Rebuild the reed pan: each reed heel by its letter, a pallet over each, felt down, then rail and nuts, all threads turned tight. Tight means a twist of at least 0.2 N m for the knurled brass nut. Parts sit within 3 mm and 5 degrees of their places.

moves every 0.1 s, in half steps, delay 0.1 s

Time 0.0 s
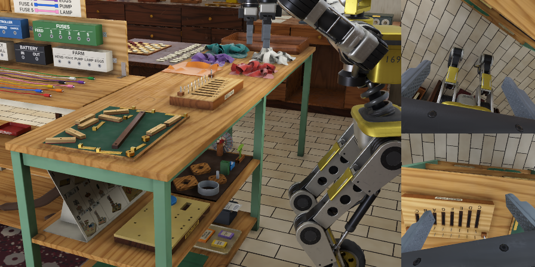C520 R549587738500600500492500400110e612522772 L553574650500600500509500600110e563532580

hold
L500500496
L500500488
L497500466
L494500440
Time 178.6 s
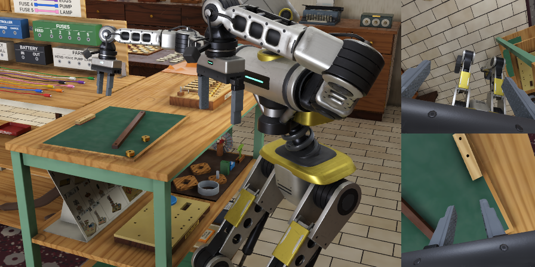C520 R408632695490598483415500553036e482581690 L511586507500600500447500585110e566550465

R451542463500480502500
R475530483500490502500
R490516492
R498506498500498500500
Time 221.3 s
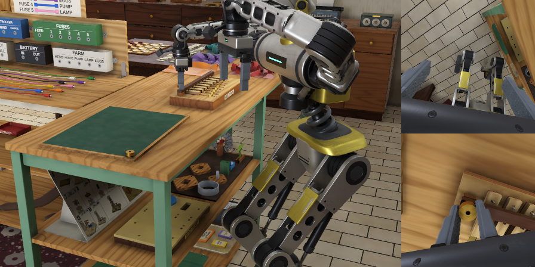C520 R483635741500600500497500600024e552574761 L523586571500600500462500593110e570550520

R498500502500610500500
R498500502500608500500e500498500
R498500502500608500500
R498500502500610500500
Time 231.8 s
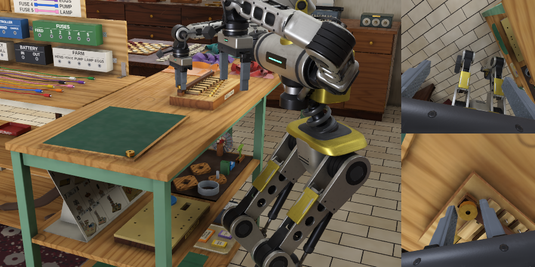C520 R483635741500600500443500582036e552575761 L523586571500600500462500593110e570550520

R500500500500390500500e498504500
R500500500500390500500
R500500500500392500500
R500500500500390500500e498506500
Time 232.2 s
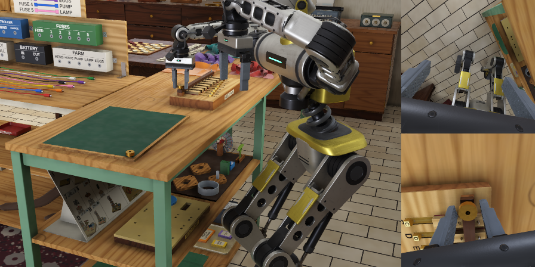C520 R483636741500600500400500505036e552575761 L523586571500600500462500593110e570550520

R500500500500390500500
R500500500500390500500
R500500500500390500500e498504500
R500500500500398500500
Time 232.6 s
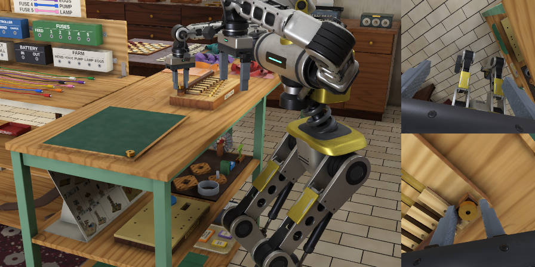C520 R483635741500600500428500431036e552576761 L523586571500600500462500593110e570550520

R500500500500414500500
R500500500500436500500
R500500500500460500500
R500500500500480500500
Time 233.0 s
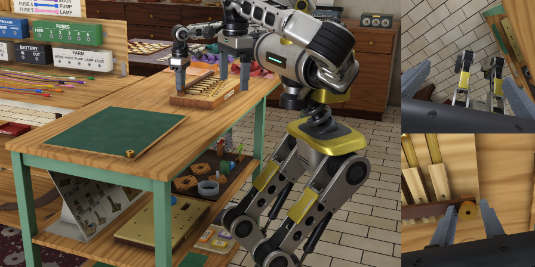C520 R483635741500600500477500403036e552576761 L523586571500600500462500593110e570550520

hold
hold
R500500500500500500464
hold
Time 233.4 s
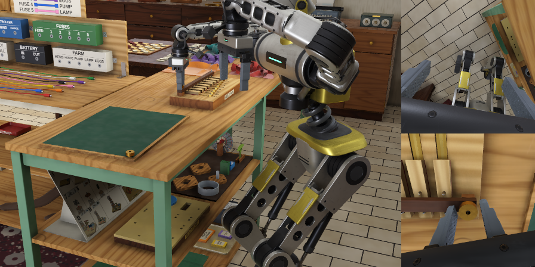C520 R483635741500600500483500402036e552576761 L523586571500600500462500593110e570550520

hold
hold
R500500500500508500500
R500500500500546500500e500502500
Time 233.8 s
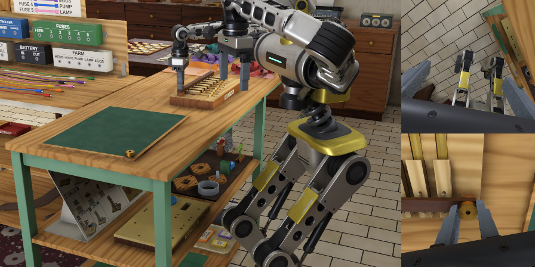C520 R483635741500600500482500402026e552576761 L523586571500600500462500593110e570550520

R500500500500584500500
R500500500500604500500e500502500
R500500500500608500500
R500500500500608500500
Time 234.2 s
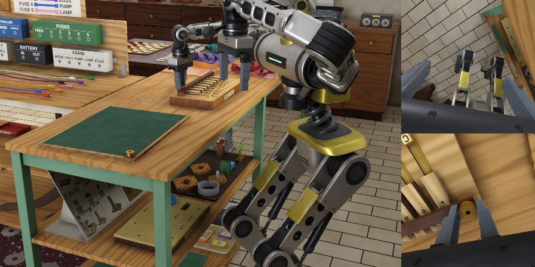C520 R483635741500600500429500430026e552576761 L523586571500600500462500593110e570550520

R500500500500608498500e496502500
R500500500500610498500
R500500500500610500500
R500500500500608500500e502496500
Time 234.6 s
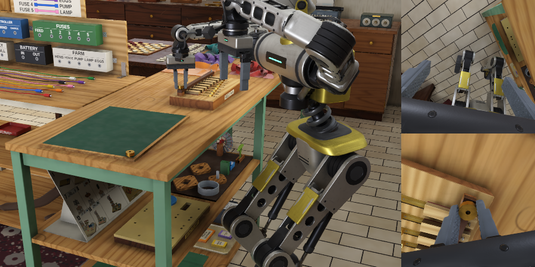C520 R483636741500600500400500503026e552575761 L523586571500600500462500593110e570550520

R500500500500608500500
R500500500500608500500e500502500
R500500500500610500500
R500500500500610500500
